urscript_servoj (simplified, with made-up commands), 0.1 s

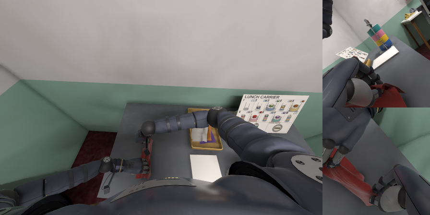R joints 51 15 -96 99 42 -66 8, 353 44 100, 4 -35 -93, 16 93 -34, 0, tips 14 39 125, 20 53 126, 4 50 126, -12 47 122, -27 49 110. L joints 16 51 -80 100 135 -33 -122, 197 65 69, -9 -52 -85, 14 83 -53, 0, tips 16 -40 123, 22 -55 125, 4 -49 126, -13 -47 122, -27 -49 109. Torso joints 863. Base. Head -9 54. Camera 122 -11 785, 58 -9 -81, -15 -99 0
right: servoj([0.8865, 0.2593, -1.6692, 1.7193, 0.7320, -1.1456, 0.1347])
right: rq_move(255)
right: set_thumb([0.014, 0.039, 0.125])
right: set_index([0.020, 0.053, 0.126])
right: set_middle([0.004, 0.050, 0.126])
right: set_ring([-0.012, 0.047, 0.122])
right: set_little([-0.027, 0.049, 0.110])
left: servoj([0.2789, 0.8926, -1.3994, 1.7484, 2.3595, -0.5776, -2.1379])
left: rq_move(255)
left: set_thumb([0.016, -0.040, 0.123])
left: set_index([0.022, -0.055, 0.125])
left: set_middle([0.004, -0.049, 0.126])
left: set_ring([-0.013, -0.047, 0.122])
left: set_little([-0.027, -0.049, 0.109])
set_torso([0.863])
set_base([0.000, 0.000, 0.0000])
set_head([-0.1502, 0.9495])

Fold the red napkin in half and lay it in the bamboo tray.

right: servoj([0.8909, 0.2576, -1.6719, 1.7198, 0.7382, -1.1625, 0.1348])
right: set_thumb([0.017, 0.058, 0.118])
right: set_index([0.020, 0.041, 0.122])
right: set_middle([0.005, 0.044, 0.123])
left: servoj([0.2692, 0.8803, -1.3968, 1.7250, 2.4149, -0.5920, -2.1949])
left: set_thumb([0.017, -0.053, 0.118])
left: set_index([0.021, -0.047, 0.122])
left: set_middle([0.004, -0.044, 0.123])
set_base([0.000, 0.000, 0.0004])
set_head([-0.1497, 0.9475])
